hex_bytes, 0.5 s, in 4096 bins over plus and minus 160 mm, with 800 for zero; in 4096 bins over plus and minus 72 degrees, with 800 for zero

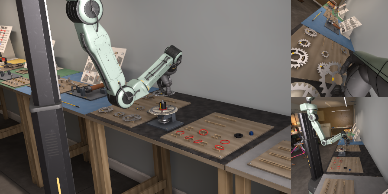R 57 568 1889, 4 100 3, -32 -2 95, 24, tips 22 27 129, 23 86 130, 8 54 78, -14 50 69. Base. Camera 691, -2 29 96, 100 8 0

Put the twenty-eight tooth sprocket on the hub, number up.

9CA3B773B7FA7D98EEEC3800800800800800800800800800800800800800800800
